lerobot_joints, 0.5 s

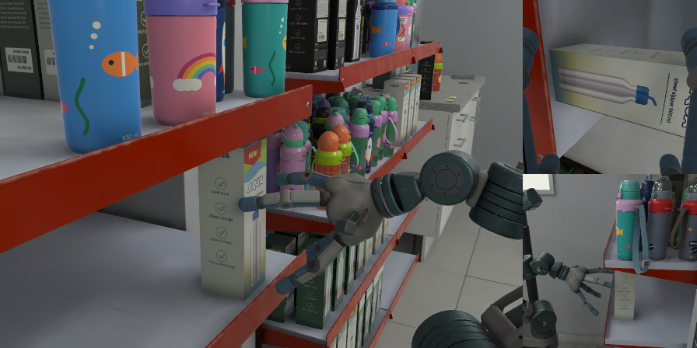R joints -44 -32 -65 137 34 41 34, 382 307 116, 60 67 -44, 74 -24 63, 160, tips 0 -93 157, 94 0 158, 0 94 157, -94 0 157. Torso joints 325. Camera -339 581 442, 91 -30 -29, -31 -95 1
{"j1.pos": -44.2, "j2.pos": -32.1, "j3.pos": -64.8, "j4.pos": 137.3, "j5.pos": 34.0, "j6.pos": 41.3, "j7.pos": 34.2, "grip.pos": 100, "thumb_x.pos": 0.0, "thumb_y.pos": -93.3, "thumb_z.pos": 157.4, "index_x.pos": 93.6, "index_y.pos": 0.0, "index_z.pos": 157.7, "middle_x.pos": 0.0, "middle_y.pos": 93.9, "middle_z.pos": 157.3, "ring_x.pos": -94.0, "ring_y.pos": 0.0, "ring_z.pos": 157.3, "t1.pos": 325.2}

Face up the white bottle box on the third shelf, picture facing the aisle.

{"j1.pos": -39.8, "j2.pos": -31.2, "j3.pos": -67.2, "j4.pos": 128.2, "j5.pos": 32.9, "j6.pos": 63.2, "j7.pos": 25.9, "grip.pos": 100, "thumb_x.pos": 0.0, "thumb_y.pos": -92.8, "thumb_z.pos": 157.2, "index_x.pos": 93.2, "index_y.pos": 0.0, "index_z.pos": 157.6, "middle_x.pos": 0.0, "middle_y.pos": 94.5, "middle_z.pos": 156.7, "ring_x.pos": -93.5, "ring_y.pos": 0.0, "ring_z.pos": 157.2, "t1.pos": 325.2}
